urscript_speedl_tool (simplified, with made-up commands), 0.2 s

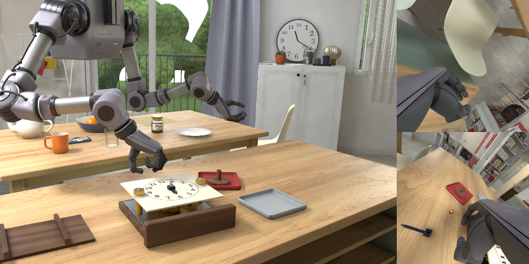R -135 385 1082, 1 100 -1, 97 -1 24, 14, tips 16 26 109, 23 67 110, 5 43 74, -11 40 66, -27 38 59. L 198 303 1703, 96 -4 27, -4 -100 -1, 17, tips 15 -31 124, 22 -62 125, 5 -63 125, -12 -63 121, -32 -64 109. Base. Camera 1301, 1 23 97, 100 -2 0

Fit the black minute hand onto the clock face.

right: speedl(in_tool([0.171, -0.045, 0.096, 0.05, 0.01, 0.05]), a=5)
right: rq_move(217)
right: set_thumb([0.000, 0.000, 0.000])
right: set_index([0.000, 0.000, 0.000])
right: set_middle([0.000, 0.000, 0.000])
right: set_ring([0.000, 0.000, 0.000])
right: set_little([0.000, 0.000, 0.000])
left: speedl(in_tool([0.000, 0.000, 0.000, 0.00, 0.00, 0.00]), a=5)
left: rq_move(211)
left: set_thumb([0.000, 0.000, 0.000])
left: set_index([0.000, 0.000, 0.000])
left: set_middle([0.000, 0.000, 0.000])
left: set_ring([0.000, 0.000, 0.000])
left: set_little([0.000, 0.000, 0.000])
set_base([0.000, 0.000, 0.00])
